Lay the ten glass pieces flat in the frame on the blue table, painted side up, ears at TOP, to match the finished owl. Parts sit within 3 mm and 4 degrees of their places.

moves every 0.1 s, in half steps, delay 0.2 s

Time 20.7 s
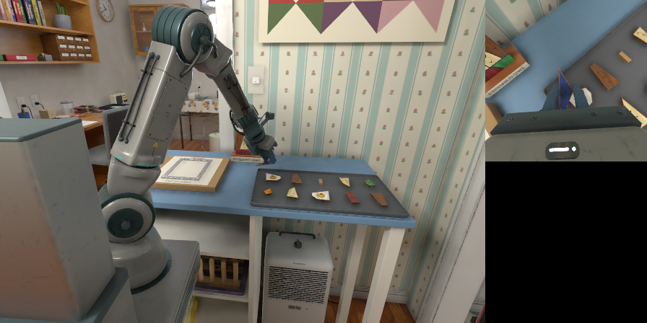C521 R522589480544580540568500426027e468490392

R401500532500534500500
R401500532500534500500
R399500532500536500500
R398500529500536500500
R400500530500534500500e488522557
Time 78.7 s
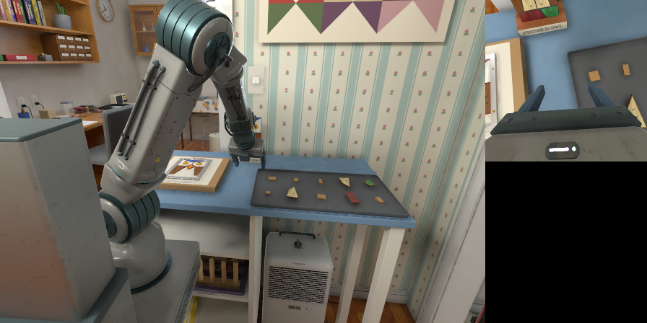C521 R506590466518583553595498470086e479493364

R546498467500556500500
R540498464500556500500
R535500460498554500500
R534500454498554500500
R536500455500556500500
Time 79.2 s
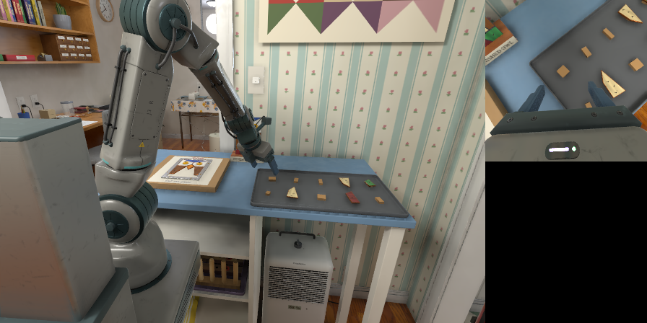C521 R519590457540584537568499427086e460485378

R537502459500556500500
R544506464500554500500
R549508472500554500500
R549510474500556502500
R548514475500554502500
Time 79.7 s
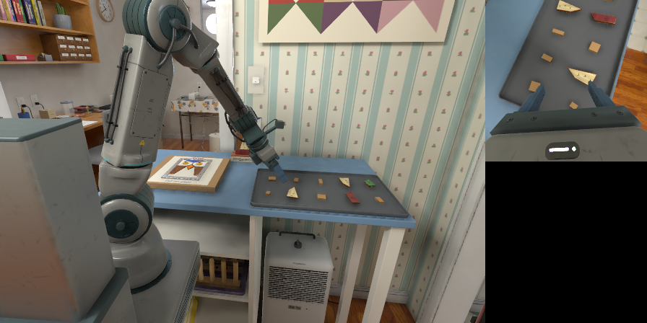C521 R530590447553584513524500403086e459485383

R541516480500548500500
R532518484498540498500e544522522
R521520488498532500500
R512520492500526500500
R505516497500516500500
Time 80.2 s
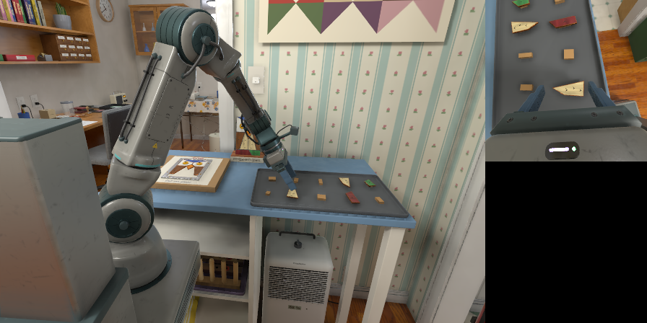C521 R541595441553584489479500402086e471491389

R500512498500508500500
R500506498
hold
hold
hold
